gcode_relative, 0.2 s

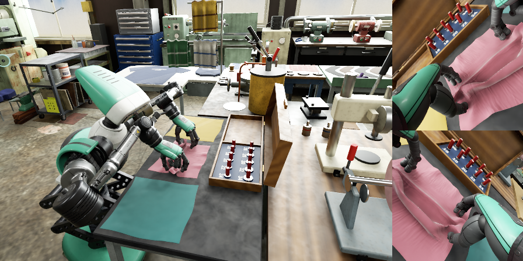R 460 -119 16, 1 0 -100, 100 9 1, 46, tips 15 16 124, 24 77 125, 6 77 125, -10 40 66, -21 39 60. L 470 63 15, 0 -1 -100, -97 26 -1, 47, tips 15 -15 124, 24 -76 125, 6 -77 125, -10 -40 66, -21 -39 59. Base. Camera 691 -884 606, -16 87 -47, 99 16 -3

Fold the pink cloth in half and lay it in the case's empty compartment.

T1 G91 G1 X0.0 Y0.0 Z0.0 A0.0 B0.0 C0.0 S47.0
T2 G91 G1 X-0.5 Y-0.4 Z0.9 A0.0 B0.0 C0.0 S0.6
T2 M100 (thumb) 1.9 -18.3 -7.0
T2 M100 (index) -1.2 10.2 -2.1
T2 M100 (middle) -1.0 9.9 -2.8
T2 M100 (ring) 0.0 0.0 -1.0
T2 M100 (little) 0.0 1.0 -2.0
